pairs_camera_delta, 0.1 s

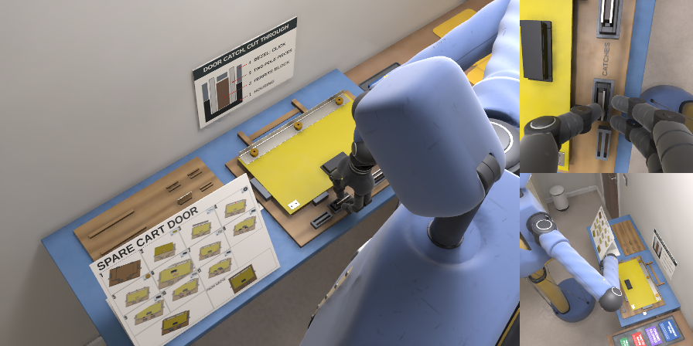R 237 69 1616, -8 49 87, 63 70 -34, 12, tips 0 -18 177, 15 17 179, -15 17 179. Base. Camera 1402, 1 -58 -81

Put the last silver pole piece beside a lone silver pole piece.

position x=+0 y=-1 z=-2 rotation rx=-0.4 ry=+0.3 rz=-0.2 grip=+1 thumb thumb_x=+0 thumb_y=-1 thumb_z=+0 index index_x=+0 index_y=+0 index_z=+0 middle middle_x=+0 middle_y=+0 middle_z=+0
